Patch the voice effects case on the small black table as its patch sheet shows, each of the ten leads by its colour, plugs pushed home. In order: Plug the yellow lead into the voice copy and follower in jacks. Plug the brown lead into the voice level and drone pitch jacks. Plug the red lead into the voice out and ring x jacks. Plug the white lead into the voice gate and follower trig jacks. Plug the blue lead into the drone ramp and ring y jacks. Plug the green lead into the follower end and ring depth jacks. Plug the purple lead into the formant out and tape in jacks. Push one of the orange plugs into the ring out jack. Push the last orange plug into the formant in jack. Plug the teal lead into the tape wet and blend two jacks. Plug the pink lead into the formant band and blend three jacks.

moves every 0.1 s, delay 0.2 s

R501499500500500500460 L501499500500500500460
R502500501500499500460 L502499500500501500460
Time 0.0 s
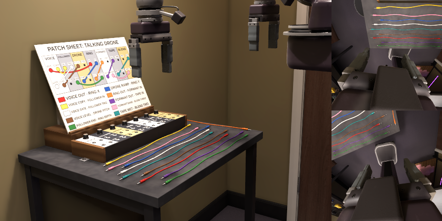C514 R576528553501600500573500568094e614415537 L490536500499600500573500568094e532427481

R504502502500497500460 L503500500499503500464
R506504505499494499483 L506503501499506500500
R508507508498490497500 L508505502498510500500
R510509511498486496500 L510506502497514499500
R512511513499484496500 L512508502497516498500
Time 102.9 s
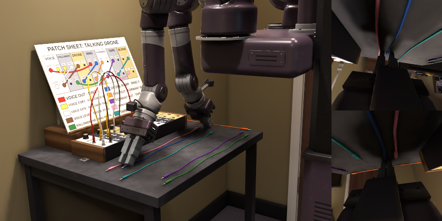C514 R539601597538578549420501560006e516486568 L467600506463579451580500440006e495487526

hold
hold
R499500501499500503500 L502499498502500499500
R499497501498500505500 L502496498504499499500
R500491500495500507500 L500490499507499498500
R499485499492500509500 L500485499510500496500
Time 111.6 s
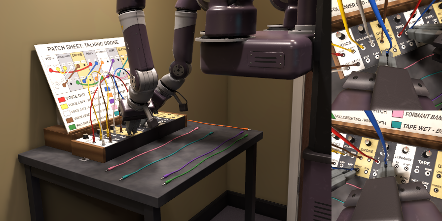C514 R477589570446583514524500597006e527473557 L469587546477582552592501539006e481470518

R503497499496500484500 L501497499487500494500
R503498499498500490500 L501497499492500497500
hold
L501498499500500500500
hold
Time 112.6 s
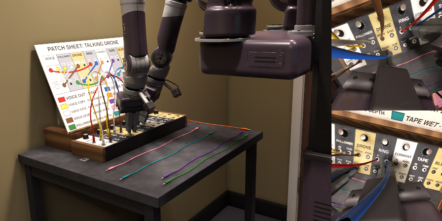C514 R478588570466594508524500597006e525470558 L469586545483591537592501540006e483465519

R502510499499500498500e493508502 L501508499497500499500
R503511499499500497500e495508501 L501508499
R503511499500500499500e497509500 L502508498499500500500
R504509499500500502500 L502507498502500501500
R504508499500500500500 L502505498500500500500
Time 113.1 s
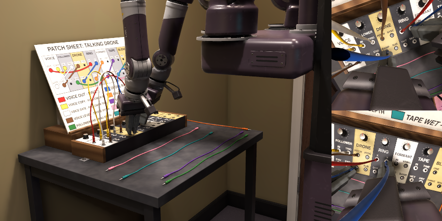C514 R478590570466594509524500597006e524472558 L469588545483591538592501540006e483467520

R503507499 L501505498497500498500
R503504499499500497500 L501502499
R502500499499500497500 L501500499
hold
R502500499 L501500499
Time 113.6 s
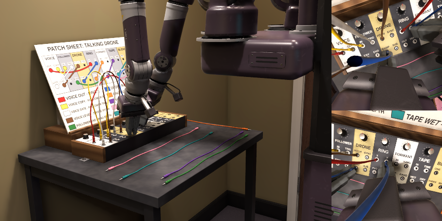C514 R478590570465593509524500597006e524471558 L469588545482591539592501540006e483467520

hold
hold
R502500499500500500510 L501500499500500500510
R502500499500500500509 L501500499500500500509
hold
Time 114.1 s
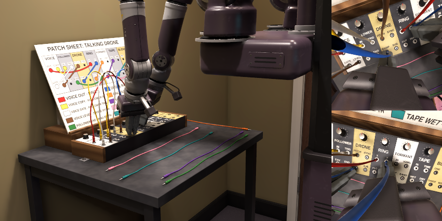C514 R478590570466593509525500597008e524471558 L469588545483591538592501540014e483467520

hold
R501498500 L501498499
R503498499 L502497496
R511495497 L506492489
R521491494 L510484479
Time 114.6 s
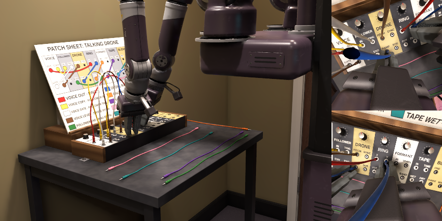C514 R479590570466594509525500597015e524471558 L469588544483591538592501540015e483467519

R532486492 L512481475
R540484490 L512482477
R539485491 L508487484
R531488493 L504494493
R519493496
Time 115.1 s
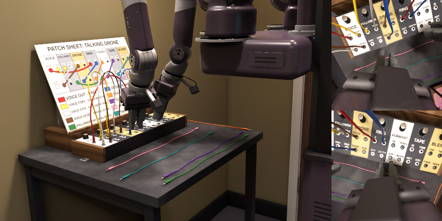C514 R496583565465593509525500597015e531461556 L474579533483591538592501540015e482459514

R508497499
L500499500
hold
hold
hold
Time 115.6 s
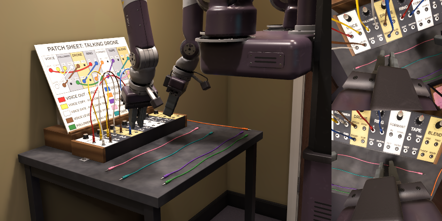C514 R500581565466594509525500597015e533458556 L474579533483591538592501540015e482458514

B499500500
B491500500
B479500500
B471500500
B475500500
B487500500
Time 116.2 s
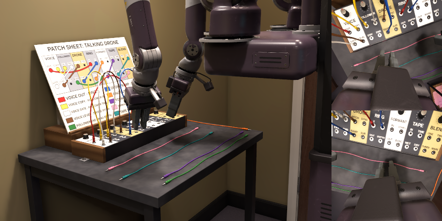C514 R506581560466594509525500597015e539458551 L480579529483591538592500540015e488458509

hold
hold
hold
hold
hold
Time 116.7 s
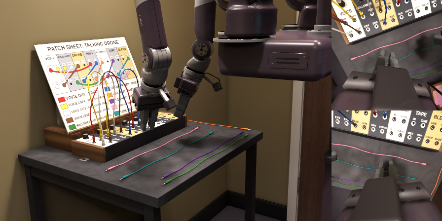C514 R508582559466594509525500597015e541458550 L482580527483591538592500540015e491458507

hold
hold
hold
hold
R504499500500499499525 L502499497499501500525
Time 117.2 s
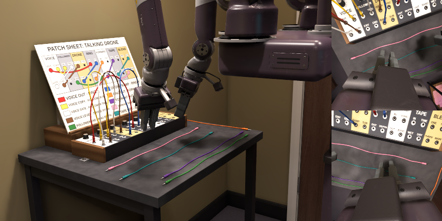C514 R509581558466594509525500597015e541458549 L483579527483591538592501540015e491458507

R508499500500496497500 L503499494497503499500
R512500501500493495500 L504500490494506498500
R516500503500491492500 L504500487492508497500
R519500504500489490500 L505501485490510496500
R522501504500487489500 L505501483488512496500
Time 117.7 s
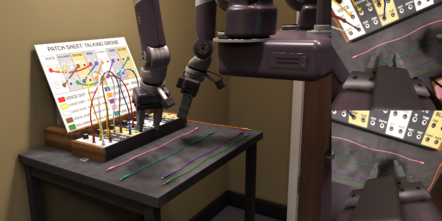C514 R514581559473596505515499599040e542457552 L484579523488594532595501532040e490457506

R524501504500486488500 L505501481487512496500
R524501504501486488500 L505500481486512496500
R523501504502487488500 L506501481486512497500
R523501504503487488500 L506501482487513498500
R522501504503486488500 L506501481487513498500
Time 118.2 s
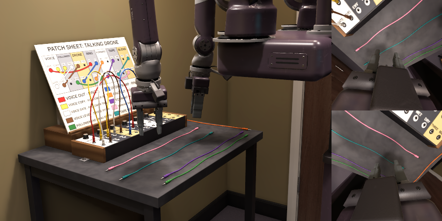C514 R526582561493600501489498599040e541455556 L486580513500600509600500510040e490454505

R522501504504486488500 L507501481487512499500
R522500503505487487500 L507501482487512500500
R521500503505487488500 L506500481486513501500
R521501503505487488500 L505501481487513502500
R521501504505487488500 L505501482487513503500
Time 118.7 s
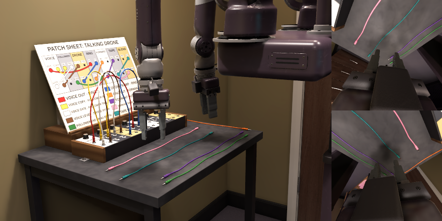C514 R538583563515598509463497593040e543457553 L489581503500599485599498486040e498457503

R520501503506487489500 L505501482487513504500
R521501503507487489500 L506501481488513505500
R522502503507487490500 L507502481488513505500
R523504503507487490500 L507504480488513506500
R526509503508487490500 L507509477488512506500
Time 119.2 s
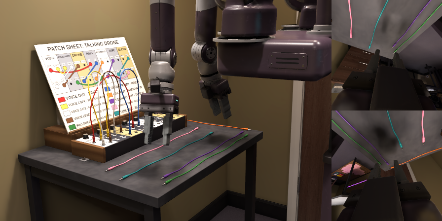C514 R549584565531592525440498580040e542462547 L491583493486592464593499462040e507462505

R530515503508487491500 L508515474489512506500
R531519503508488492500 L509518474490512506500
R528519503507490494500 L509518475492510506500
R521514502505493496500 L507514482495507504500
R514508501503495498500e501509496 L504509489497504502500e509514496
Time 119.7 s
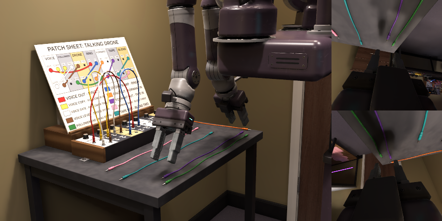C514 R564592567537581545423500564040e543476540 L495591479467581452582500443040e516476507

R507504500 L502504494
R502501499
hold
L501499500500500501500
hold
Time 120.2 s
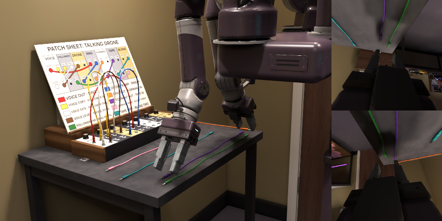C514 R568594567537579549421500561040e543479539 L496594477464579451580500440040e518479506

L501499500500500500500
hold
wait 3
R500500499
R500500499500500499500
hold
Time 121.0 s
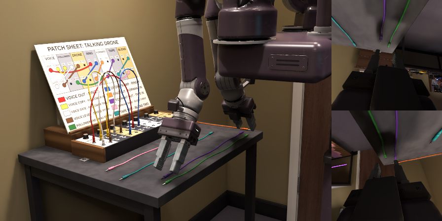C514 R568595567537579549421500561040e543479539 L496593477463579451580500440040e518479506

hold
hold
R502505499501499500474 L502506499500501500474
R502511499 L503512499
R501513500 L502514499500501500500
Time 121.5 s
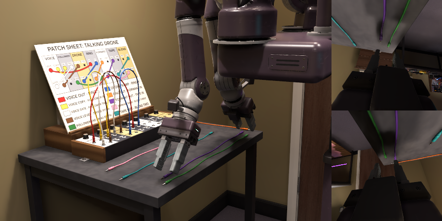C514 R568596567537579549420500560022e543481538 L496595477463579451580500440025e518481506

R501512500 L501513499
R501509500 L501509499
R500505499500499501500 L502504499
R500502499
L501502500
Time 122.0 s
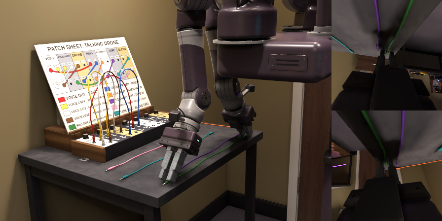C514 R568601567537578550420500560014e542486538 L497600476462578451579500439014e519486507

hold
hold
hold
R500502499499500501486 L501502500501500499486
hold
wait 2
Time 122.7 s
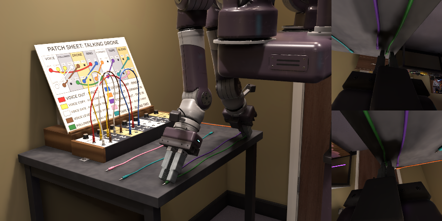C514 R568601567537578550420500560006e543486538 L497600476462579451579500439014e519486507

hold
hold
hold
hold
hold
hold
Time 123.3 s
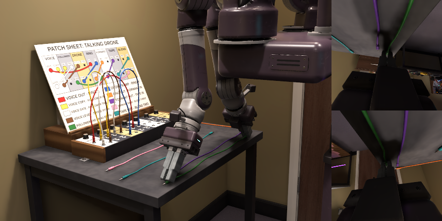C514 R568601567537578550420500560006e543486538 L497600476462579451579500439006e519486507

R498500501499500502500 L500499499502500499500
R498498501498500504500 L500496500504500499500e496492496
R498492501496500506500 L498490501507500498500
R496487502493500508500 L497485503511499497500
R494484502490500509500 L495482503512499494500
R492482503488500508500 L493481505512500491500
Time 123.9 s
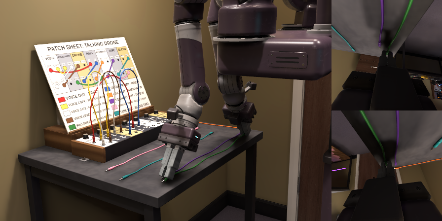C514 R567598568530585544420497560006e547480542 L496597477466585460580504440006e516479501

R488483505486499506500 L490482507511501488500
R485484506484498504500 L486483510510501486500
R482485507483497503500 L483485512510502485500
R479486508483497503500 L481487514510502485500
R477488508484497505500 L481488515511501486500
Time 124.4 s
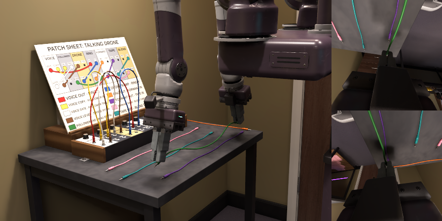C514 R559589570518596519418504558006e552464557 L489587482487597480579498438006e502462490

R476489507485498506500 L480490516512501488500
R475490507486500508500 L481491516514499491500
R475492506488501510500 L482493516515496494500
R476493505490504512500 L483494515515494496500e484498483
R478494505492506514500 L485494513515492498500
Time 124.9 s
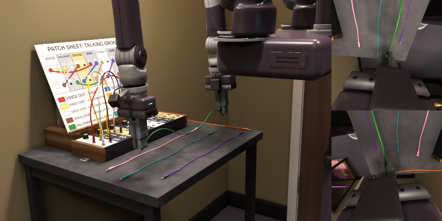C514 R545583575505600492416508554006e546456577 L478581490507600503578497438006e480455486

R480495504494508514500 L487495512515489501500
R480495504496510514500 L488496512515488502500
R482496503497512514500 L489496511514487502500
R483497503497513514500 L490497510513486502500
R484497502497513513500 L491498510512486503500
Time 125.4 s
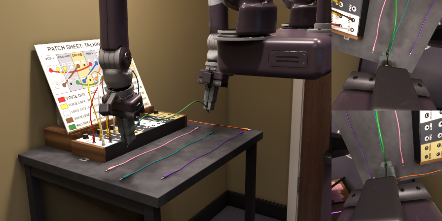C514 R534581577477596484426494567006e552456581 L471579497504595532589512455006e480456476

R486498501498513512500 L493498509512486503500
R488498501498514512500 L494499508512485502500
R488498500498515512500 L495499507511484502500
R488499499498515511500 L495498508510484502500
R489499500498515510500 L495499508510484502500
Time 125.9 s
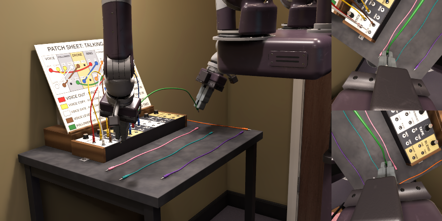C514 R525580578452587490449482584006e557460581 L466578502488585551596522485006e483461470

R490498499497515510500 L496499508510484501500
R490499499497515510500 L497499507510484501500
R490499498497515509500 L498499507509484500500
R490499497496515509500 L498499507509484500500
R490499497496516509500 L498499507509484500500
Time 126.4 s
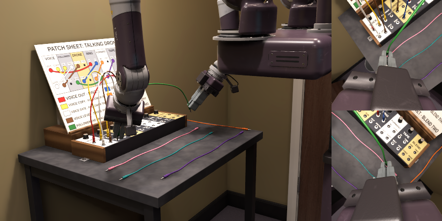C514 R519579578436577502479479595006e556465578 L464578507470575559595523519006e486466471

R491499497495515508500 L499499507509484499500
R492499497495515508500 L500500507509484498500
R492499496494515508500 L500499507509484497500
R491499494493514508500 L501499507509484497500
R490500491493513508500 L503499509509485497500
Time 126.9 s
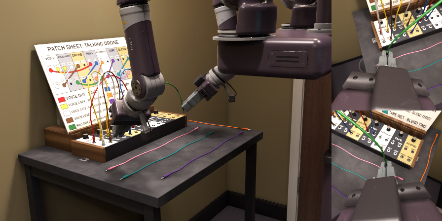C514 R514579577428567516510488599006e551471572 L462578511454566560585513551006e488471476

R486499485494510507500 L507500515508488497500
R480499480495507505500 L511500522506491497500
R474499475497504503500 L515499530503494498500
R470500473499502501500 L516499536502497499500
R467501479 L509501537
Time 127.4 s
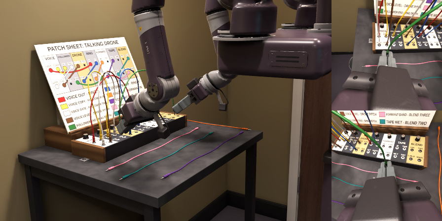C514 R503579569424561522528499596006e541475558 L467578522446561557573501568006e496474490

R466502488 L500503535
R470504497 L493505528
R477506503 L489507520
R487507503 L491508512
R494507502 L495507506
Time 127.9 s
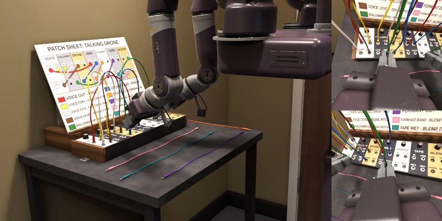C514 R486582564424561523529500596006e535477549 L466581539445561557572500569006e502477502

R499505500 L499505501
R501503500 L501503499
hold
hold
L500499500
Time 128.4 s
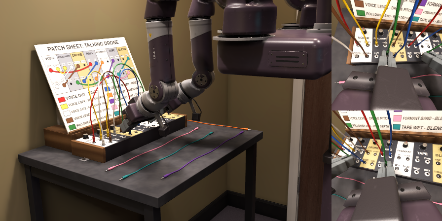C514 R485585564424561523528500596006e534480550 L465584540446561558573500569006e501480502

hold
hold
hold
hold
R500503499 L501502500
R500506499 L500505500
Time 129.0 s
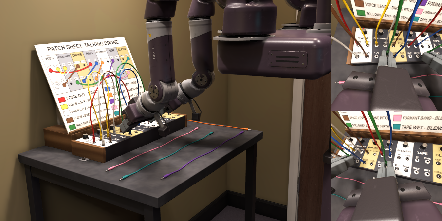C514 R485585564424561523528500596006e534480550 L464584540446561558573500569006e501480502

R500506500 L500505500
R500504500 L501504499
R501502501 L502502500
L502501501499500500500
R500500501 L500501501
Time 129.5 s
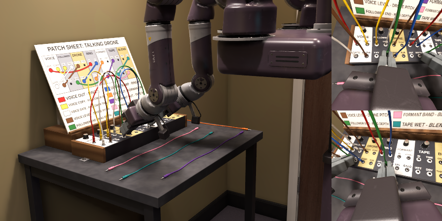C514 R484588564424561523528500596006e534483550 L464586541445560558573500569006e501483503

R499500500 L498499501
R499500498 L498499500
R501499497 L498499498
R503499497 L500499497
R504499498 L502499497
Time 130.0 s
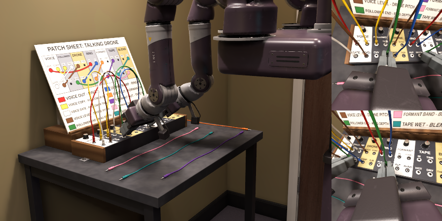C514 R484588564425561523529499596006e534483549 L464586541446561557573500569006e500482503

R504500499 L503499498
R504500501 L504499499
R503500502 L503499501
R501500502 L502500502
R501501500 L501501501
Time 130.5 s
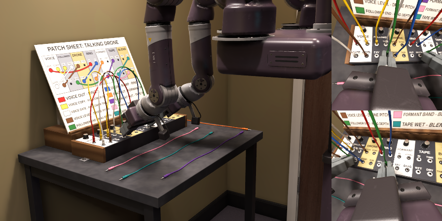C514 R484588565424561522528500596006e534483550 L464586540445561557572500569006e501483503

R502502499 L501502499
hold
R502501499 L501501499
hold
hold
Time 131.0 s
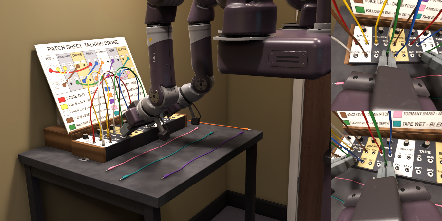C514 R484588565424561523529499596006e534484550 L464587541445561557573500569006e501483503

R503501499499500497500 L501501499498500498500
R503502499499500495500 L502501499496500496500
R504502499497500490500 L502501499493500493500
R505501499496500485500 L503501498489500489500
R505500499495500482500 L503500498487500488500
R505500499495500482500 L503499498487500488500
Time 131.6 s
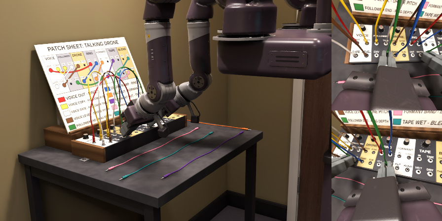C514 R484588565431569521529499596006e533478550 L464587541450570552573500569006e500477504

R504498499495500483500 L503498499488500488500
R504497499495500483500 L502498499488500488500
R503497500496500483500 L502497498488500488500
R502497500496500485500 L502497498489500489500
R502497499497500491500 L502497499494500494500
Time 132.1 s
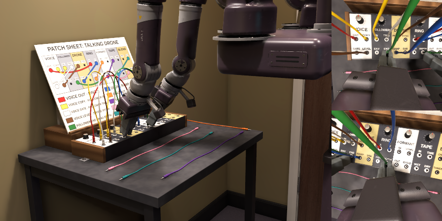C514 R486588564457589513528499596006e531470551 L465587540470590531573501569006e498469506

hold
hold
L501498500500500500500
hold
hold
